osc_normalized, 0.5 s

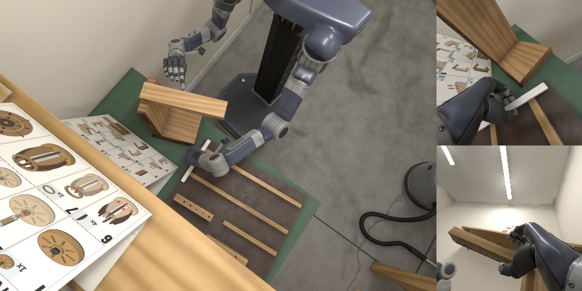R 483 -65 1180, 62 79 -1, 1 0 100, 54, tips 15 13 125, 20 82 125, 4 82 125, -12 82 121, -27 84 109. L 606 115 889, 1 0 -100, -24 97 0, 15, tips 15 -31 125, 24 -61 126, 7 -61 126, -10 -40 66, -21 -39 60. Base. Camera 714 353 2103, -17 -17 -97, -71 71 0

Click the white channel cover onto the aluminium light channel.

[0.000, 0.000, 0.000, 0.000, 0.000, 0.000, -0.13, 0.000, 0.000, 0.000, 0.000, 0.000, 0.000, 0.000, 0.000, 0.000, 0.000, 0.000, 0.000, 0.000, 0.000, 0.000, 0.001, 0.001, -0.002, 0.000, 0.000, 0.000, 1.00, 0.002, -0.045, -0.015, -0.003, 0.028, -0.008, -0.001, 0.014, -0.005, 0.000, 0.000, -0.031, 0.002, 0.001, -0.016, 0.000, 0.000, 0.000]
